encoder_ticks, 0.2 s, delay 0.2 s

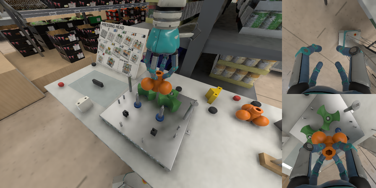R joints 66 38 -70 105 75 -89 -60, 403 -116 1041, -2 0 -100, -74 67 1, 28, tips 0 -21 122, 20 0 122, 0 20 122, -20 0 122. L joints 21 96 -49 132 -106 63 0, 272 421 1014, 1 0 -100, 67 -74 1, 54, tips 0 34 123, 33 0 123, 0 -34 123, -33 0 123. Torso joints 621. Base. Head -10 46. Camera 155 -14 1216, 68 -12 -72, -18 -98 0
2801,2476,1255,3240,2902,1032,1368,28,0,-21,122,20,0,122,0,20,122,-20,0,122,2287,3137,1486,3545,843,2770,2049,54,0,34,123,33,0,123,0,-34,123,-33,0,123,621,0,0,2048,1933,2572

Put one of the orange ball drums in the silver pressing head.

2821,2325,1241,3064,2862,1043,1485,13,0,-6,115,0,-2,112,0,-2,109,1,-2,111,2287,3137,1486,3546,843,2770,2050,54,0,33,123,33,0,123,0,-33,123,-33,0,123,621,0,0,2048,1934,2572
